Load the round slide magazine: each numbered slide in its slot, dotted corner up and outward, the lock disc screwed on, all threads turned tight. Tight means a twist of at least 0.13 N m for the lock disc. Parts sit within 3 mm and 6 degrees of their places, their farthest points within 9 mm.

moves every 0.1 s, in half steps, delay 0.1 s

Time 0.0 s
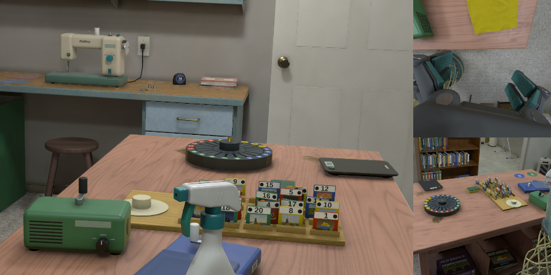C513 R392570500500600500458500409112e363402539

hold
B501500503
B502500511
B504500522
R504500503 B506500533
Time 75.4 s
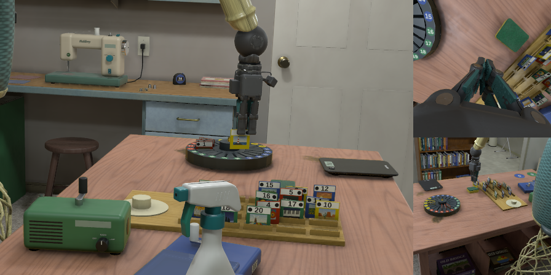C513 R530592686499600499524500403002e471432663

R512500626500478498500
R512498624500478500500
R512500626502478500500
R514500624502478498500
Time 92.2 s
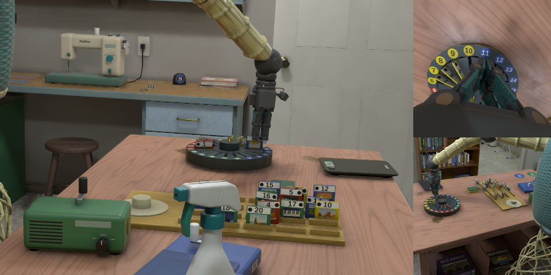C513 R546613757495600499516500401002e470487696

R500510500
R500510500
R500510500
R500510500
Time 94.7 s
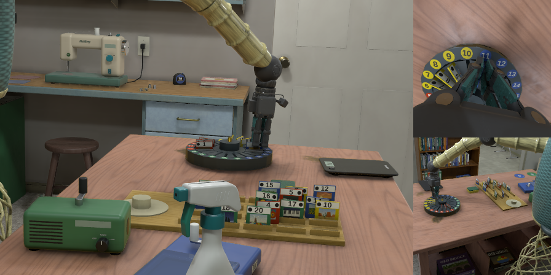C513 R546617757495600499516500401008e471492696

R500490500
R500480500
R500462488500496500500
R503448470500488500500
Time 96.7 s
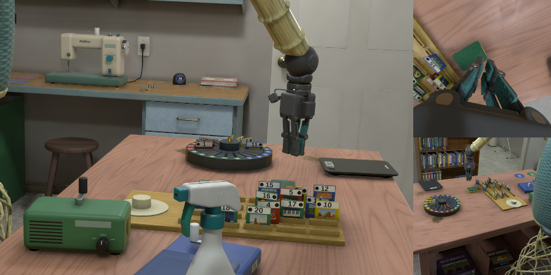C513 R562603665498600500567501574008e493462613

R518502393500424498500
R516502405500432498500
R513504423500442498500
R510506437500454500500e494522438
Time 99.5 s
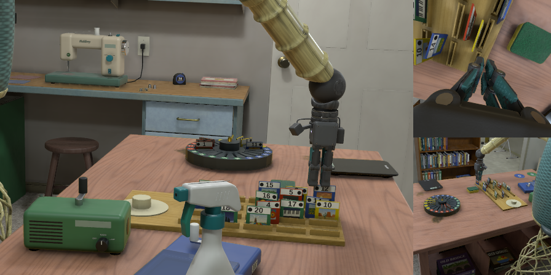C513 R573615638499600500503500600008e494479592

R500512500
R500502500500500498492
hold
hold
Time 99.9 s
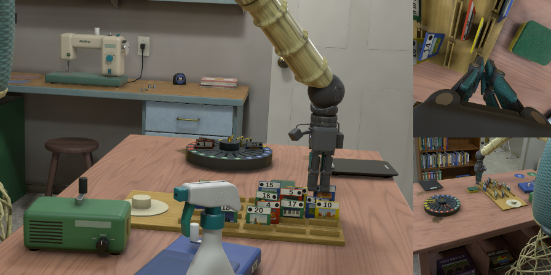C513 R573616638500600500503500600003e494480592

hold
hold
R500492500
R500478500
R498452502
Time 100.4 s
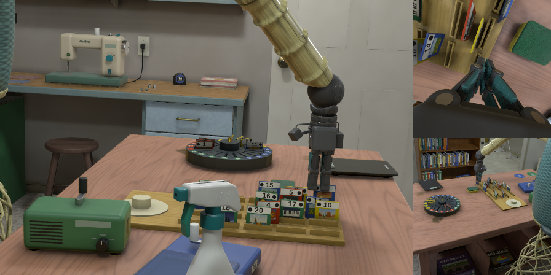C513 R573615638500600500503500600002e494478592

R498424502
R492414523500512500500
R485420556500532502500
R480442584500554502500e497450554
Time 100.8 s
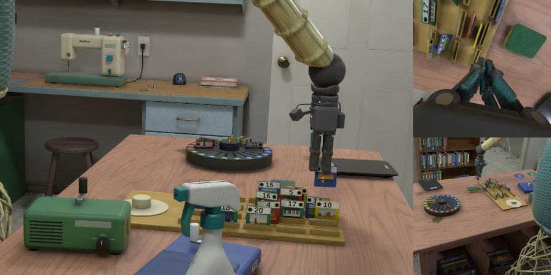C513 R572600641501600500510499599002e492465592

R477464600500572502500
R475482603500582500500
R473488603500584500500
R473492603500584500500
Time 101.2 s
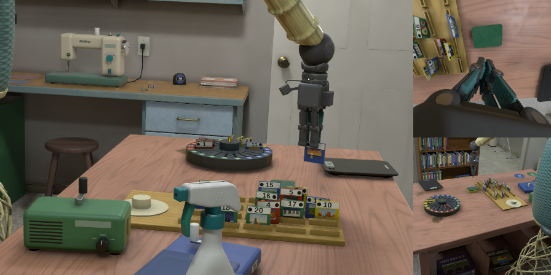C513 R567593662500600500561500579002e491457612

R473496605500586500500
R474498605500586500500
R474498605500584500500
R473498605500584500500
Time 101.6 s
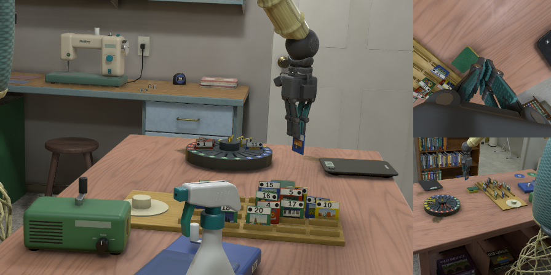C513 R562592685500600500596500527002e489453636

R473498603500584500500
R475498603500584500500
R474498605500584498500
R475500603500584498500
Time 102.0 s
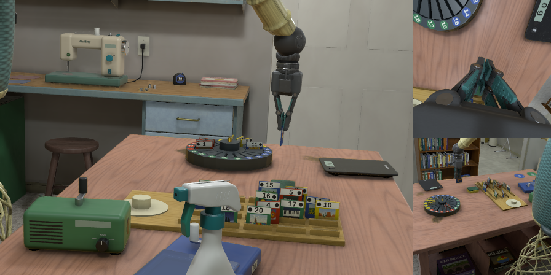C513 R556592708500600500593500463002e482453660

R473502603502586500500
R473506601502584500500
R475510601500584500500
R475516599500582500500
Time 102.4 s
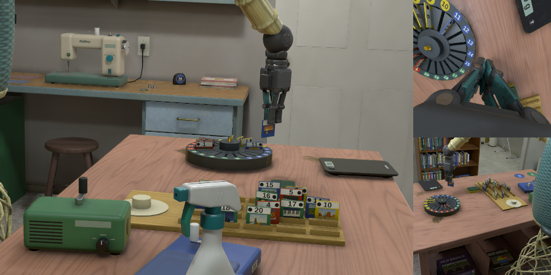C513 R550593730500600500552500414002e473458682

R477522589500574498500
R483528568500564498500
R489536543502552498500
R494536521502538500500
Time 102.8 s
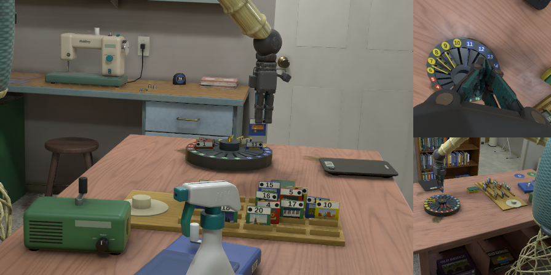C513 R546598748500600500501500400002e466468696

R499526506500524500500
R500512502500512500500
R498504500
hold
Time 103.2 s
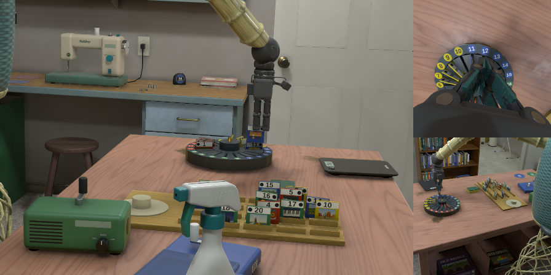C513 R545604750500600500485500401002e466472698

hold
hold
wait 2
R498500498
hold
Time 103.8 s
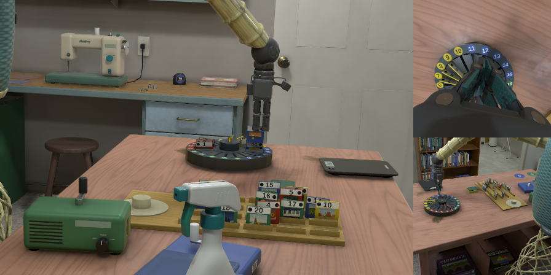C513 R545603750500600500485500401002e466471698

R500500498
hold
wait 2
R500502500
R500506500
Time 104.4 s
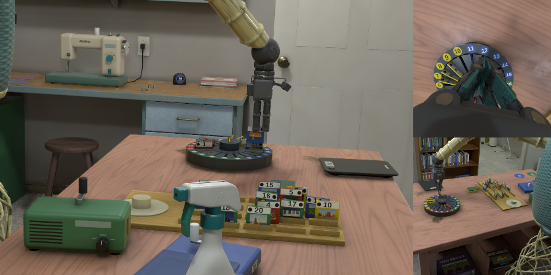C513 R545604749500600500485500401002e466472698

R500510500
R500510500
R500510500
R500510500
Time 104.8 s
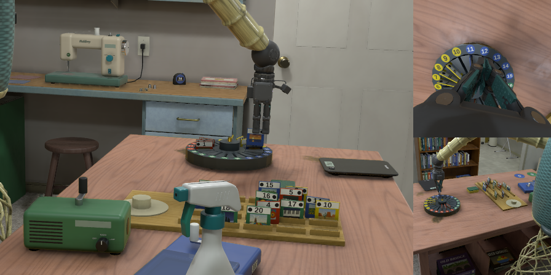C513 R546606749500600500485500401002e467474698

R500510500
R500510500
R500510500
R500510500
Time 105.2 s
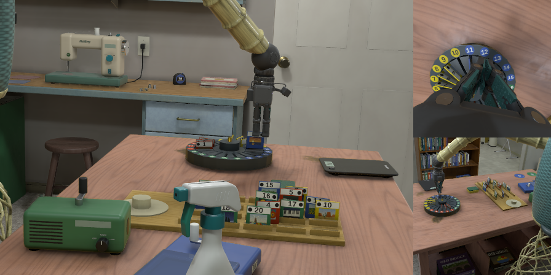C513 R546608749500600500485500401002e467476698

R500508500
R500508500
R500510500
R498510500
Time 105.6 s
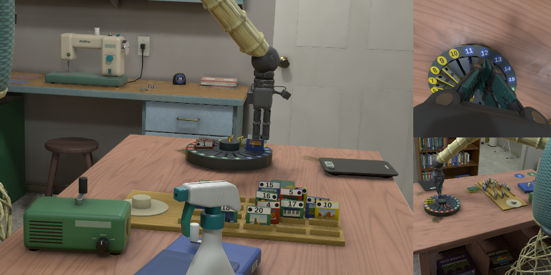C513 R546611749500600500485500401002e467477698

R498510500
R498510500
R500510500
R500510500
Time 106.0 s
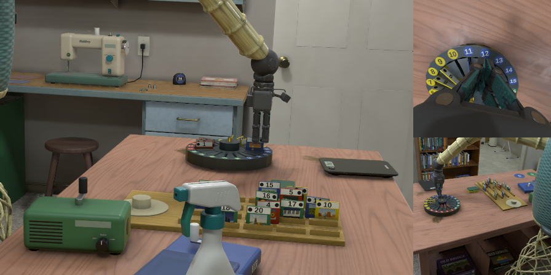C513 R546613749500600500485500401002e468479698

R500510500
R500510500
R500510500
R498510500
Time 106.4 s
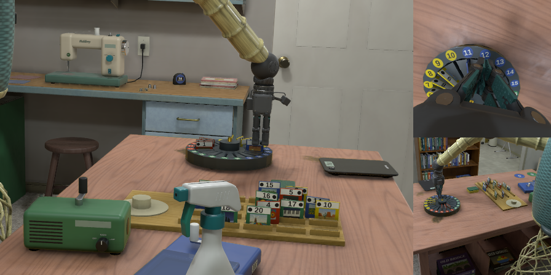C513 R546615749500600500485500401002e468481698

R498510500
R498510500
R500508500
R500506500
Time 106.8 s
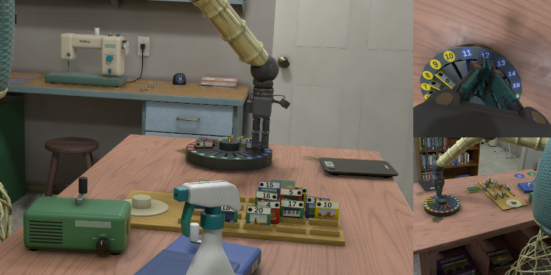C513 R546617749500600500485500401002e468483698

R500504500
hold
hold
R500500500
R500500500500500500500
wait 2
R500500500500500500510
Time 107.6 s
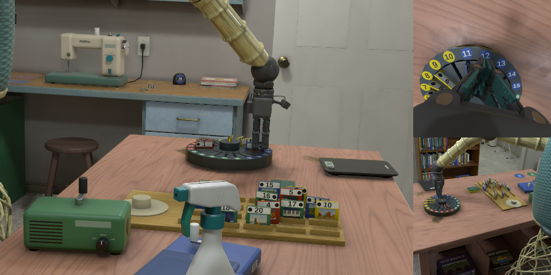C513 R546617749499600500485500401002e468483698

R500500500500500500503
hold
hold
hold
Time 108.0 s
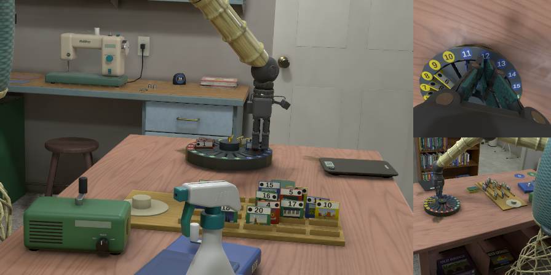C513 R546618749499600500485500401008e468484698

R500488500
R498474498
R491454478500502498500
R484440451
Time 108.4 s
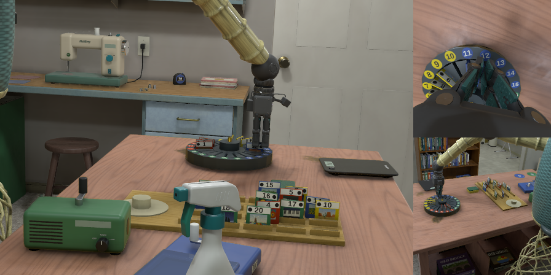C513 R545614749500600500485500401008e468477697

R477442417500504500500
R470460388500508502500
R468478373500508502500
R466490373500506502500
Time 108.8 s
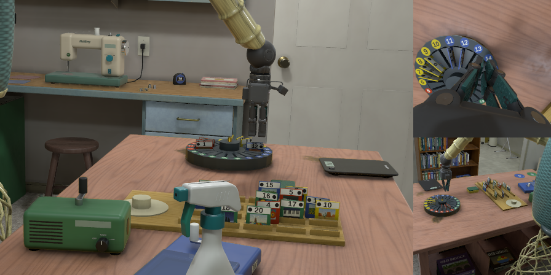C513 R540603729501600501481501402008e468455688

R464494372498508502500
R465498370498508502500
R465500370500508502500
R467500371500508500500
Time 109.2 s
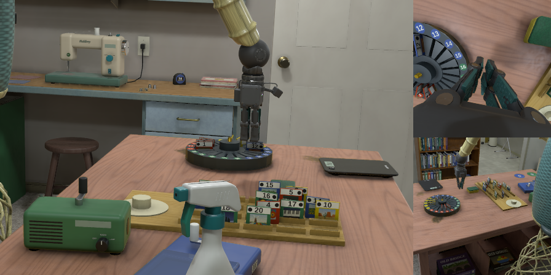C513 R532602701500600500476500403008e471443674

R467500371498506500500
R464500372498506502500
R464500372498508502500
R466500373500508502500
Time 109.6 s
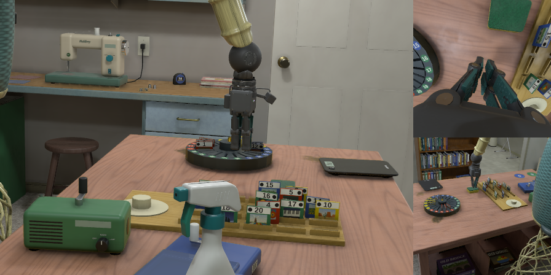C513 R525602673500600500470501404008e475435657

R467500371500508502500
R464502372498508500500
R464502374498508500500
R466502377498506502500
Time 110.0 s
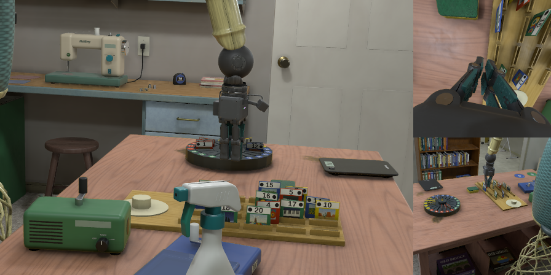C513 R517603644500600500465501406008e478431637

R468504385500506502500
R472506400500506500500
R480510428498504500500
R488510460498502500500
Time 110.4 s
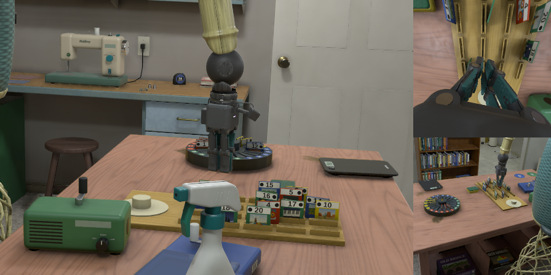C513 R510604621500600501460501408008e479430619

R496504485
R498500498
hold
hold
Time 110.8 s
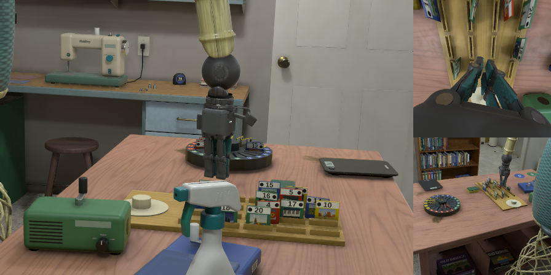C513 R509605617500600500460500408008e480431618

hold
hold
hold
R501500504
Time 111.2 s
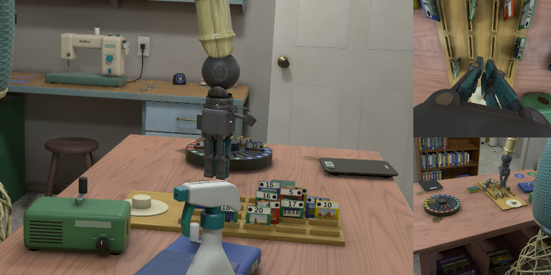C513 R510605617500600500460500408008e480431618

hold
hold
R498498500
hold
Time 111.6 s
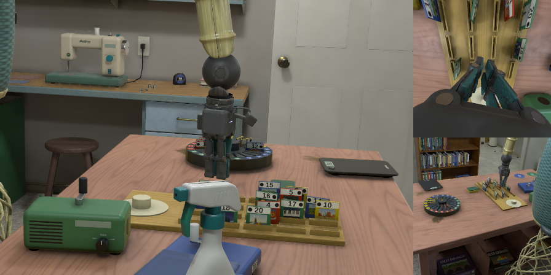C513 R510605617500600500460500408008e480431618

R496500501
R491502505
R483508507
R474514510
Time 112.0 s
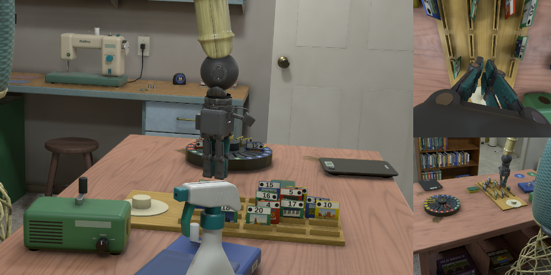C513 R508606618500600500460500408008e480431619

R472520510
R483526507
R493528503
R498528502
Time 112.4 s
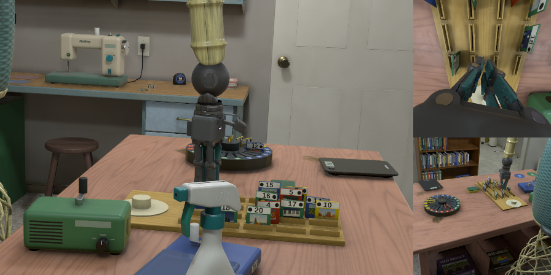C513 R504611620500600500460500408008e482435620

R498526500
R500520500
R498514502
R498506502
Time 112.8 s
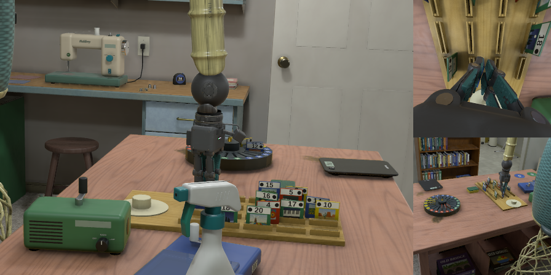C513 R504616620500600500460500408008e484440620

R500500500500500500492
R500498500
hold
hold
